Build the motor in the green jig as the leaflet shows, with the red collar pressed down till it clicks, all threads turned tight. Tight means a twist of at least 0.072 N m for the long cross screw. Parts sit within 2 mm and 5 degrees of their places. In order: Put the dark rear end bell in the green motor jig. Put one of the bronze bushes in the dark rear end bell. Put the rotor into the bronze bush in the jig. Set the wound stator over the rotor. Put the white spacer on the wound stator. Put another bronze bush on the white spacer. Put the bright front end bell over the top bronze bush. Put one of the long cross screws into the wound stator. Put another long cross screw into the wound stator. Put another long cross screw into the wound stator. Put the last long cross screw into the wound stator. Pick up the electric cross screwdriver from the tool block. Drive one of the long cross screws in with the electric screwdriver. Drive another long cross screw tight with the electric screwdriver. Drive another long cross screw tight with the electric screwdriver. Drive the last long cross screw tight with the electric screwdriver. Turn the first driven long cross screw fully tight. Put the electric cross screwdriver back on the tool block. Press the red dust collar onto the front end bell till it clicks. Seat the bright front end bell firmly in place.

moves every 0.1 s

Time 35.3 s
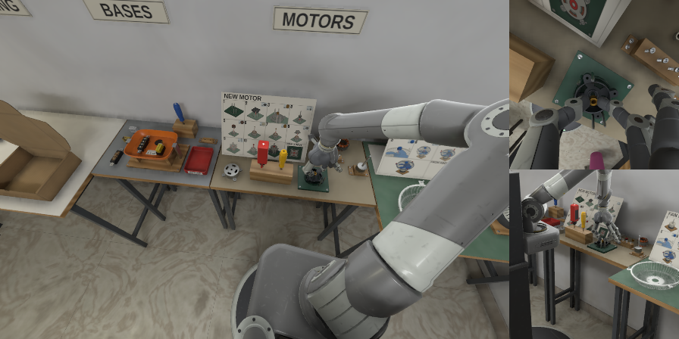C556 R571687373504600501594496535012t500480675i530600673m500515678r470606672e603556303

R500510500
R500508500
R500505500
R500503500
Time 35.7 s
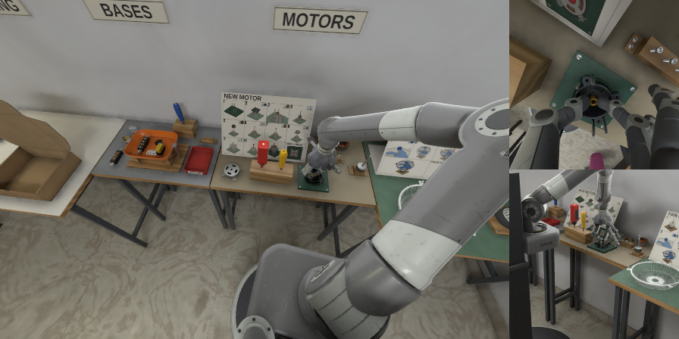C556 R570690373504600501594496535012t500480675i530600673m500515678r470606672e603557305

hold
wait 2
R500500499
hold
hold
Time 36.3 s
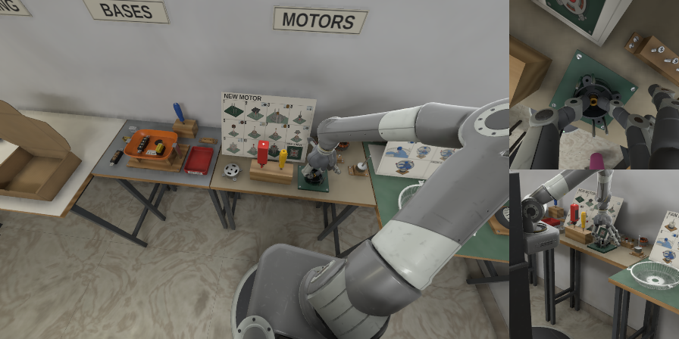C556 R570690373504600501594496535012t500480675i530600673m500515678r470606672e603558305

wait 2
Rt500502500m500496499r500503498
Rt500499500m500499500r500501500
R500498500m500501500
R500495500
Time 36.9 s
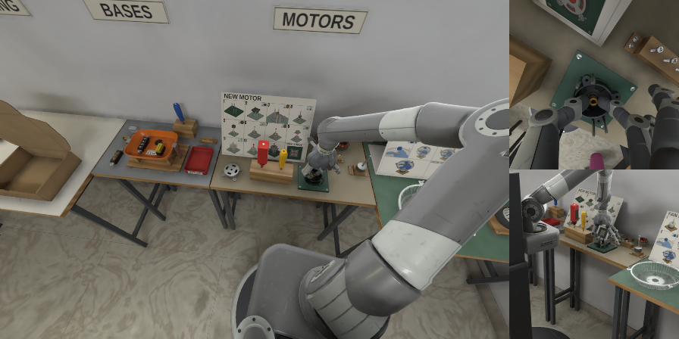C556 R571690373504600501594496535014t500479676i530600673m500517678r470606672e603557305

R500489500r500499500
R500482500i500502499r500500501
R500478499m500500499r500498501
R500477499r500499501
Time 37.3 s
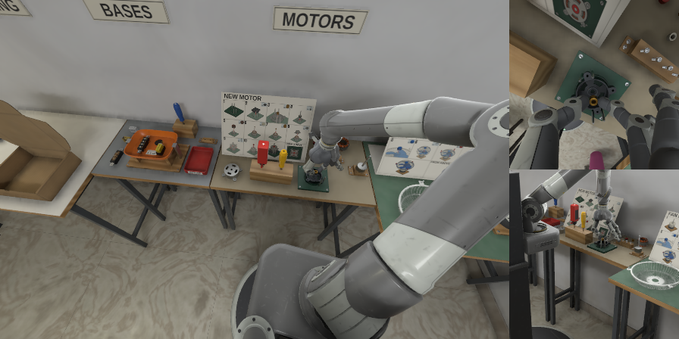C556 R571682373504600501594496535015t500479676i530602673m500517678r470603674e602553301

R500481500r500502499
R501487501
R501493500t500501500i500510494m500501500r500509494
R500497500i500516490r500515489
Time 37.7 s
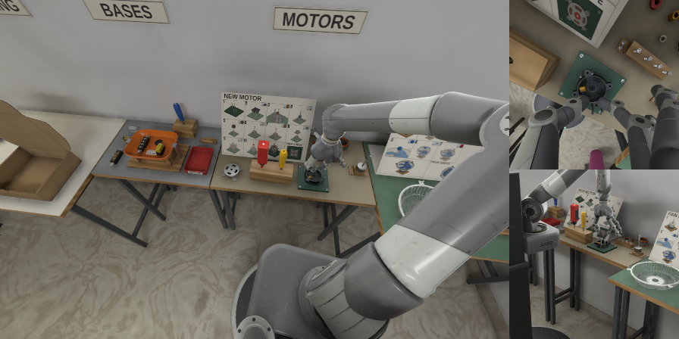C556 R571676373504600501594496535014t500480675i530607669m500517678r470608670e601550298

Ri500517489r500511492
Ri500511492
Ri500507494r500505496
Ri500504496r500505496
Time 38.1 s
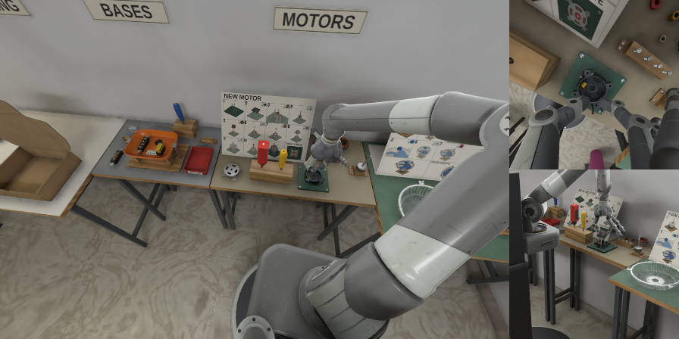C556 R571676373504600501594496535014t500480675i530622659m500518678r470616664e601550298

Ri500503497r500505496
Rr500505496
Ri500501499r500505495
Rr500505495
Rr500505496
R500501500500499500500
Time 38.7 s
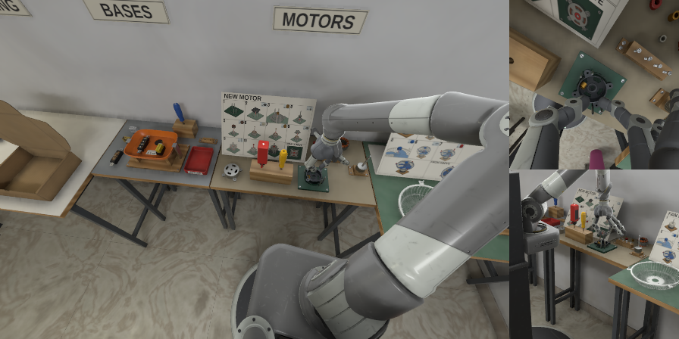C556 R571676373504600501594496535014t500480675i530624657m500518678r470621661e601550298

R499502500499497500500
R499505500497495499500r500501499
R498509499495493497500
R498511499495491497500
